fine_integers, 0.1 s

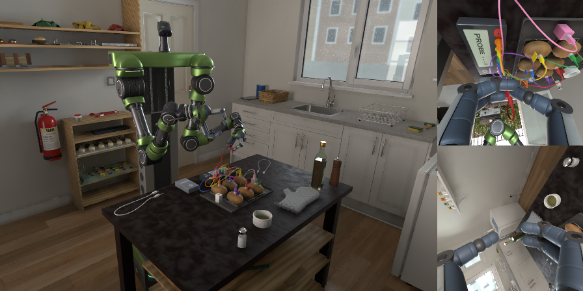R 672 -33 1223, 56 64 -52, -39 -36 -85, 34, tips 0 -26 129, 12 24 131, -12 25 131. L 265 333 936, 27 -57 -78, 96 17 21, 0, tips 0 7 129, 12 2 127, -12 -12 131. Base. Camera 1618 -719 1549, -78 54 -32, 57 82 2
67174,-3278,122296,-19878,8119,-3851,3352,0,-2582,12916,1151,2446,13055,-1152,2514,13056,26468,33310,93644,16696,18516,-3405,0,0,730,12880,1151,206,12689,-1152,-1199,13123,0,0,0

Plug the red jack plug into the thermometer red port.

67182,-3256,122292,-19884,8118,-3857,3364,0,-2603,12924,1152,2399,13034,-1151,2554,13086,25707,33815,87293,17498,18296,-4311,0,0,-937,11798,1151,1053,12016,-1152,1319,11024,6,-6,0
